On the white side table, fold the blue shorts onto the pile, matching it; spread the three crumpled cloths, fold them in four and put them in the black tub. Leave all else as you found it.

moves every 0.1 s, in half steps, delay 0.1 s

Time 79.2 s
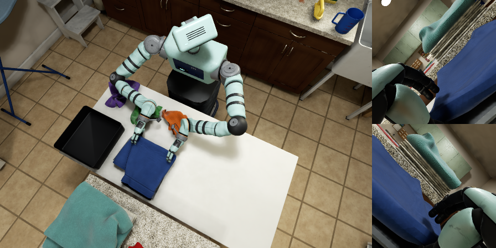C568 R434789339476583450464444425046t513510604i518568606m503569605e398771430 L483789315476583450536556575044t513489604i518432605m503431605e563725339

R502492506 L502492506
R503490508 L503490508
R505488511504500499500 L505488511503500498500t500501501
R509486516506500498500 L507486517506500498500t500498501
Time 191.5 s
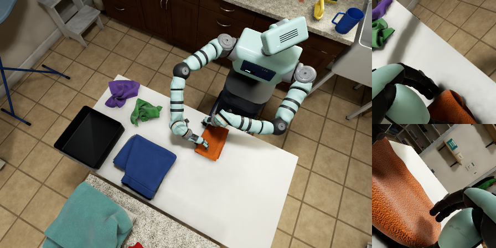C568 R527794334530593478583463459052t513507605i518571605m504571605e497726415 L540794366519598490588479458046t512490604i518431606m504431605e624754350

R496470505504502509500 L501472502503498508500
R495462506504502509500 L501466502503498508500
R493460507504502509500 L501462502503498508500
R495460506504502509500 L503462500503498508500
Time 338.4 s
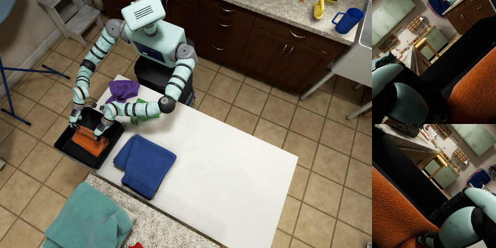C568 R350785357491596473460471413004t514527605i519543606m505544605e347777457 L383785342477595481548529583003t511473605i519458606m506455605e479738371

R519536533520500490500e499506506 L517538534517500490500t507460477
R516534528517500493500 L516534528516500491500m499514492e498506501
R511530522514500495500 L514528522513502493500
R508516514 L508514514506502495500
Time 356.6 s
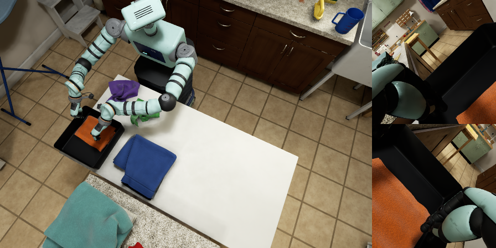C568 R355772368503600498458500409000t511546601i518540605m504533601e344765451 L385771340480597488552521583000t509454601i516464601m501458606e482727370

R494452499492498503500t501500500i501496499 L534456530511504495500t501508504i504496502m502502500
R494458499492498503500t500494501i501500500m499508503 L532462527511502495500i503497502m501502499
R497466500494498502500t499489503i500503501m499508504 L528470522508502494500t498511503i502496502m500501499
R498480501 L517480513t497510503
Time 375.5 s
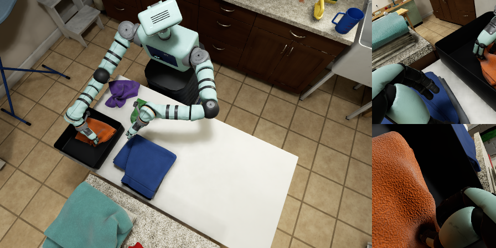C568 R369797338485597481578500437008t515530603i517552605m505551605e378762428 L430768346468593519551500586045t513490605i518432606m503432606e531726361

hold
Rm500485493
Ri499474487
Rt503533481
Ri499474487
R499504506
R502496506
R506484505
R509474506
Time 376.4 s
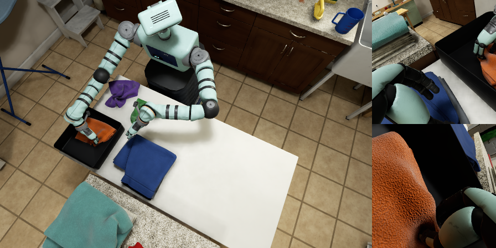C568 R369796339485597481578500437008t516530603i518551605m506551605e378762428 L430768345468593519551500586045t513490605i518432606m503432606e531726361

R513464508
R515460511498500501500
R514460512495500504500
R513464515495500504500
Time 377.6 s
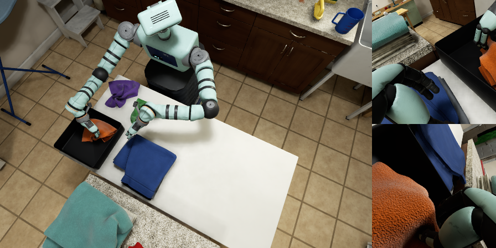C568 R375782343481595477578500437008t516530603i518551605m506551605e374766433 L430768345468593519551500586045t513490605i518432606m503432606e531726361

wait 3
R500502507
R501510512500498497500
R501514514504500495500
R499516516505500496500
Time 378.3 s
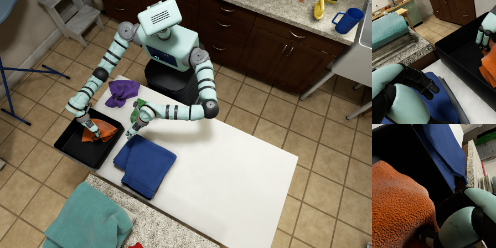C568 R375784345482596478578500437008t516530603i518551605m506551605e374767434 L430768345468593519551500586045t513490605i518432606m503432606e531726361

R499518516505500496500
R499520513505500496500
R498522511506500495500
R497522510506500495500
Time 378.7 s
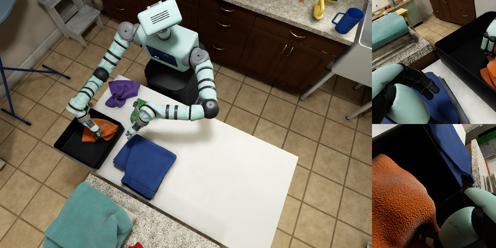C568 R374789347485597482578500437008t516530603i518551605m506551605e373769435 L430768345468593519551500586045t513490605i518432606m503432606e531726361

R496522508506500495500
R497520507505500496500
R497518507505500496500
R498516504
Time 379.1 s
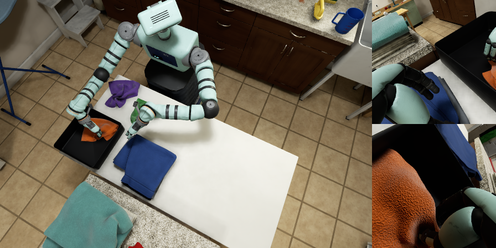C568 R373794349488598486578500437008t516530603i518551605m506551605e374770436 L430768346468593519551500586045t513490605i518432606m503432606e531726361

R498512501502500499500
hold
R498506501
hold
R498504501
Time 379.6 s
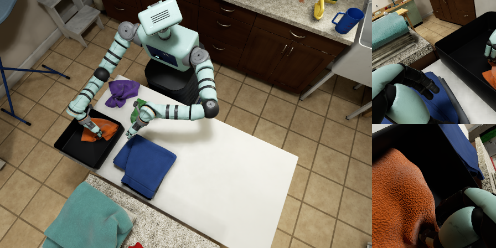C568 R373795349489598486578500437008t516530603i518551605m506551605e374770435 L430768346468593519551500586045t513490605i518432606m503432606e531726361

R502498499
R503490498
R506486495
R513484493
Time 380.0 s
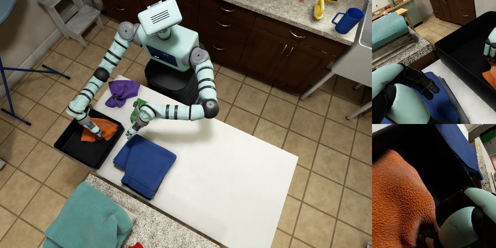C568 R374793348489598487578500437008t516530603i518551605m506551605e374769434 L430768345468593519551500586045t513490605i518432606m503432606e531726361

R518488494
R523494494
R527498493
R529500492
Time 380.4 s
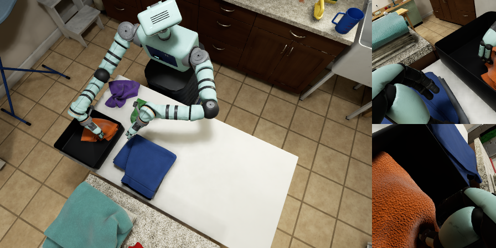C568 R379793345489598487578500437008t516530603i518551605m506551605e376768433 L430768345468593519551500586045t513490605i518432606m503432606e531726361

R523502494
R515504497
R508508501
R505512504
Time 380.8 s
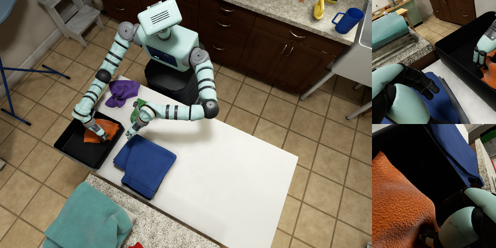C568 R382795344488598487578500437008t516530603i518551605m506551605e378769432 L430768345468593519551500586045t513490605i518432606m503432606e531726361

R504508505
hold
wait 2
R498498504t502530484i499477489m498488494
R497498507t499512495i499492496m498499498
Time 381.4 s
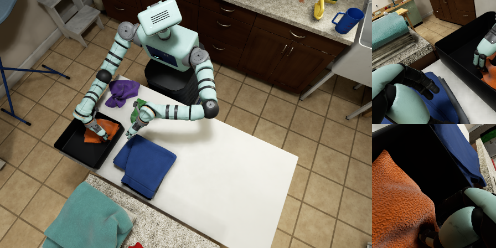C568 R382795344489598486578500437008t516530603i518551605m506551605e378770432 L430768345468593519551500586045t513490605i518432606m503432606e531726361

R496500508t497490501i500509500m498511500
R496500508t498482501i501515500m499515500
R495498506t498480501i501515500m499515500
R495496506t499482501i501513500
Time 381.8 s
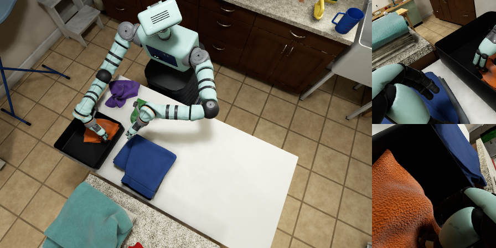C568 R381795345489598486578500437028t513521604i517561605m503562605e377771433 L430768345468593519551500586045t513490605i518432606m503432606e531726361

R495496506t499487500i501509499m500503500
R495496506t499491500i500502500
R495496506i500497500m500498500
R495496506t501509500
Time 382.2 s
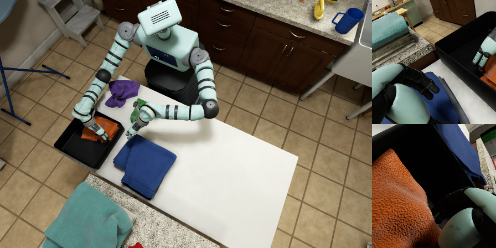C568 R380795346488598487578500437051t512506604i518571605m503568605e376771434 L430768345468593519551500586045t513490605i518432606m503432606e531726361

R495496506t502524497i500489499m500495499
R495494506t503537492i499481497m501491498
R495486506t504536488i499479495m501489497
R492476506t502521493i499486497m500491498
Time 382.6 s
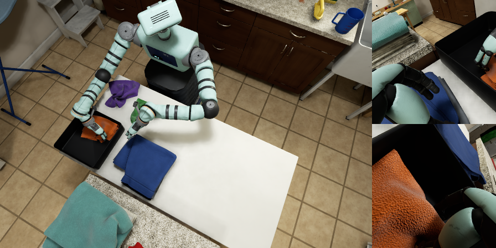C568 R379795347489598487578500437018t513529601i517557604m504561604e376770434 L430768345468593519551500586045t513490605i518432606m503432606e531726361

R491464504t501508498i500493499m500495500
R491458504499502498500t500502500i500496500m500497501
R487462507499512496500t500500501i500497500e498492497
R484464509499524496500t499499501i500498500m500498500
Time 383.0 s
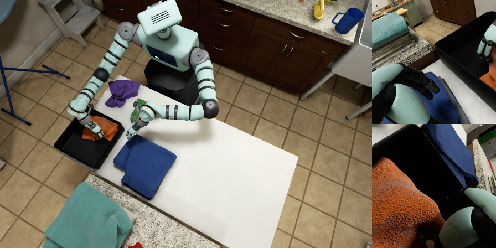C568 R376788347489598486577499436014t514530602i517557605m504558605e374768434 L430768345468593519551500586045t513490605i518432606m503432606e531726361

R480466510498530497500t499499501i500498500
R475468510496530495500t500499501i500499500m500499500
R472470513495530494500
R468468513496532495500t499500500i501500500
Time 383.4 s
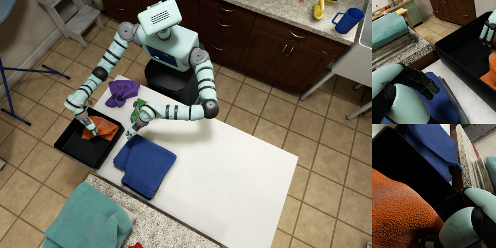C568 R371780349490599487558495419019t513525604i517557605m504558605e370769438 L430768345468593519551500586045t513490605i518432606m503432606e532726361

R463470514496532495500t500501500
R465472516496528495500
R478482511498516497500t500501500
hold
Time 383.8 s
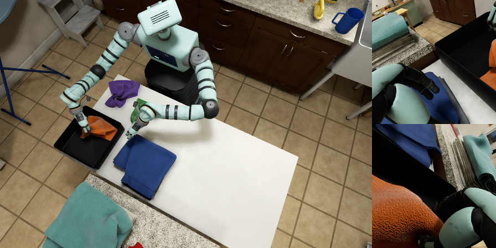C568 R364776352491599486542491410020t513525604i518558605m504557605e367768441 L430768345468593519551500586045t513490605i518432606m503432606e532726361

R500496503t500501500
hold
Rt500501500
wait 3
R507500500501496502500
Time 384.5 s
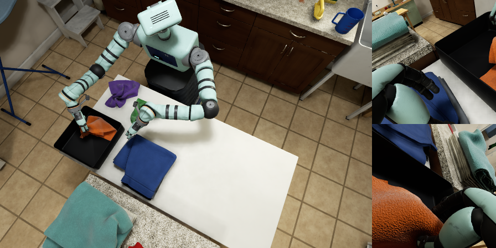C568 R363775352491599486541491409021t513524605i518558605m504557605e367768441 L430768345468593519551500586045t513490605i518432606m503432606e531726361

R512502496501490502500t500500499m500499500
R515504494501486502500t500499499
R517506493501484502500t500498500i500499500
R519508492502484503500
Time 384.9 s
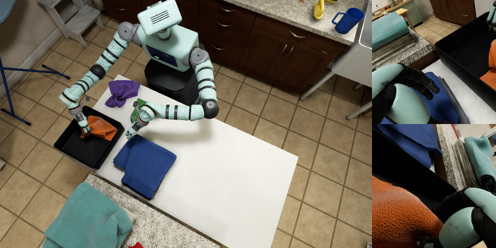C568 R366777350491599487550493414023t513522604i518558605m504557605e368767439 L430768345468593519551500586045t513490605i518432606m503432606e531726361

R521510492502482503500
R525512490502480503500i499499500
R525516490502480503500
R529518489502480503500i499498500
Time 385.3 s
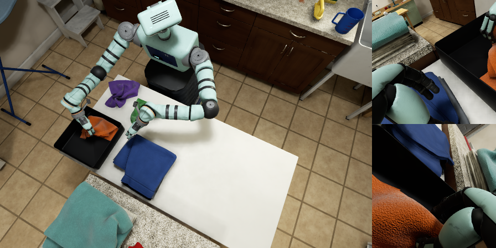C568 R371781347490599487562496421024t513521605i517557605m504557605e371766435 L430768345468593519551500586045t513490605i518432606m503432606e531726361

R532518489502480503500t500502499
R535518490501480504500
R536522489500482503500i501499500
R529524492500484503500
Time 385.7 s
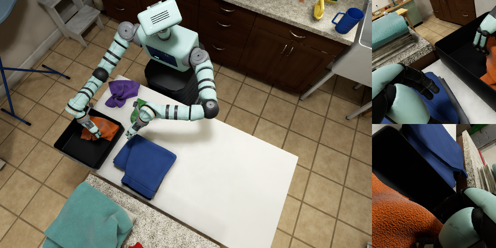C568 R378786344490599487573499431022t513522604i517556605m504557605e375766432 L430768345468593519551500586045t513490605i518432606m503432606e531726361

R519524496500484503500
R511524502501490502500
R506524508t499502500
R503514508
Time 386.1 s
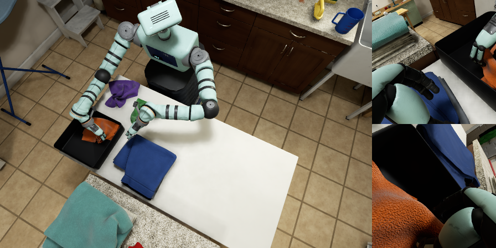C568 R381793344489599487578500437022t513522604i518556605m504557605e377768431 L430768345468593519551500586045t513490605i518432606m503432606e531726361

Ri499500500
hold
Rt500501500
hold
R500496503t501495501i501506500m499505501
R498496504t501488500i501513499m499512500
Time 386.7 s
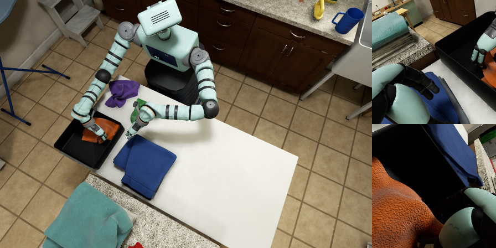C568 R381793344489599487578500437026t512520605i517559606m503559606e377768432 L430768345468593519551500586045t513490605i518432606m503432606e531726361

R496498505t501480500i501518499m499520499
R497498507t500479499i500518499m500518499
R499496506i500514501m501514500
R498496504i500508500m501507500
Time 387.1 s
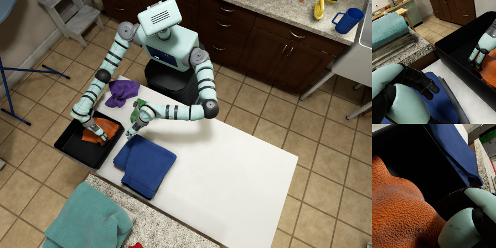C568 R380793345489599487578500437065t513501604i518578605m503578605e377769432 L430768345468593519551500586045t513490605i518432606m503432606e531726361

R496496505t500497500i500503500
hold
R499496506
R499496506
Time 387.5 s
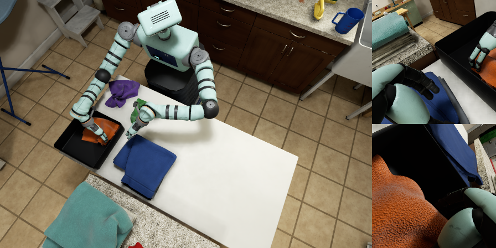C568 R380793345489599487578500437071t513498604i518581605m504581605e377769432 L430768345468593519551500586045t513490605i518432606m503432606e531726361

R496496505
R496496505
hold
R499496506
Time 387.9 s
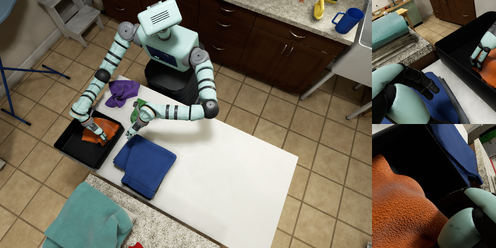C568 R379793346489599487578500437071t513498604i518581605m504581605e376769433 L430768345468593519551500586045t513490605i518432606m503432606e531726361

R496496505
R496498505
hold
R501496504
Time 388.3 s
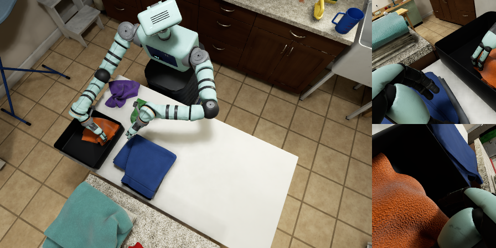C568 R378793346489599487578500437071t513498604i518581605m504581605e376769433 L430768345468593519551500586045t513490605i518432606m503432606e531726361

hold
hold
R500482503
R498466504
R498456504
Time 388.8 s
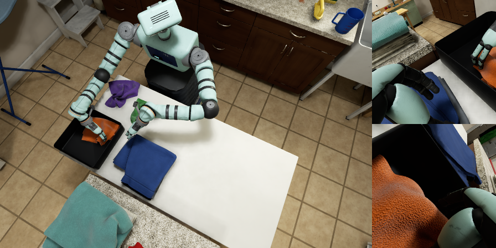C568 R378790346489599487578500437071t513498604i518581605m504581605e375768433 L430768345468593519551500586045t513490605i518432606m503432606e531726361

R497454502
R498458504
R498462504
R500476503
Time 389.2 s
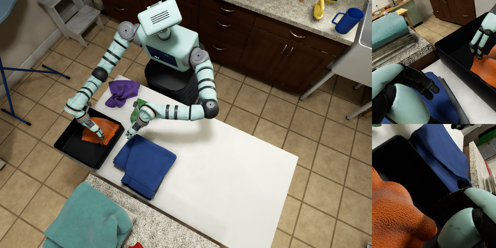C568 R377781346489599487578500437071t513498604i518581605m504581605e374763432 L430768345468593519551500586045t513490605i518432606m503432606e531726361

hold
hold
hold
B500495500
B501483499
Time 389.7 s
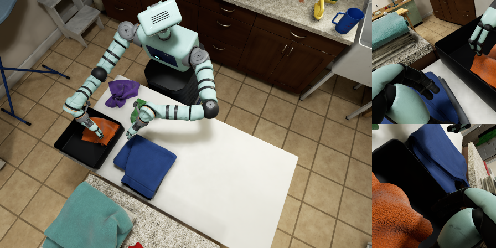C568 R377780346489599487578500437071t513498604i518581605m504581605e373763432 L430768345468593519551500586045t513490605i518432606m503432606e531726361

B501469499
B501462499
B501465499
B501478499
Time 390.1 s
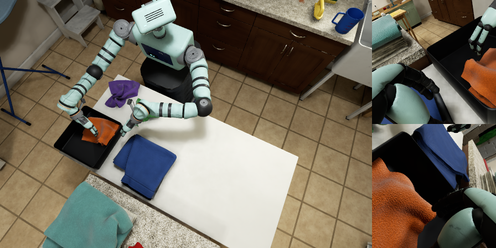C568 R361781353490599487577499437071t513498604i518581605m504581605e359763438 L414768353469593519551500586045t513490605i518432606m503432606e517726366

hold
hold
hold
hold
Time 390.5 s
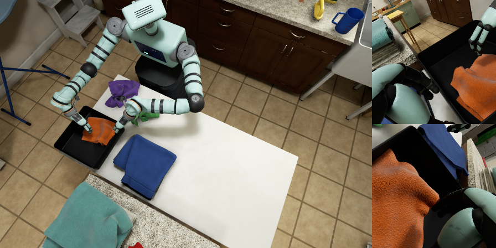C568 R362780353489599487578500437071t513498604i518581605m504581605e358763438 L415768352468593519551500586045t513490605i518432606m503432606e516726367

hold
hold
hold
hold
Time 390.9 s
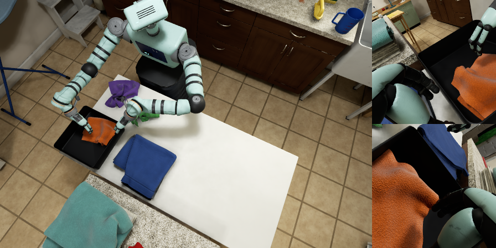C568 R361781354489599487577500437071t513498604i518581605m504581605e358763439 L413768353468593519551500586045t513490605i518432606m503432606e515726367

hold
hold
R500494503500512497500t500506500i500493500m500494500 L488498501495498496500t500495500i500505500m500506500
R497492502501524492500t500512500i500488500m500488500 L478498496491498491500t500489500i500511500m500512500
